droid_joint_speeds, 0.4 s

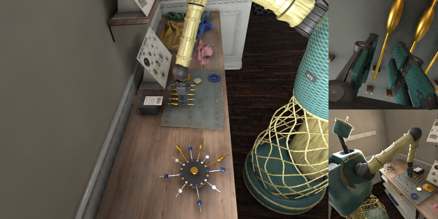R joints 124 29 13 108 -63 -31 62, 687 -322 55, 0 0 -100, -36 -93 0, 27. Torso joints 720. Camera 869 554 966, -4 -68 -73, -97 20 -13

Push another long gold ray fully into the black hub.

[-0.09, -0.04, -0.02, -0.04, -0.02, 0.08, 0.02, 0.76, 0.000]
